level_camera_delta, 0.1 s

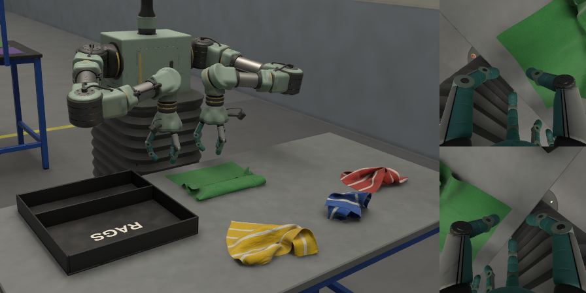R -145 592 1524, 0 100 0, -63 0 78, 52, tips 0 -34 146, 29 17 146, -29 17 146. L 1 593 1625, 0 100 1, 50 1 -86, 52, tips 0 34 147, 30 -17 147, -29 -17 147. Base. Camera 655, 1 34 94, 100 -4 0

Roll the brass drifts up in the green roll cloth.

R505503502500480500498i499500500m501499500 L506503503500518500499t500500500i500500500m500500500 B500500500
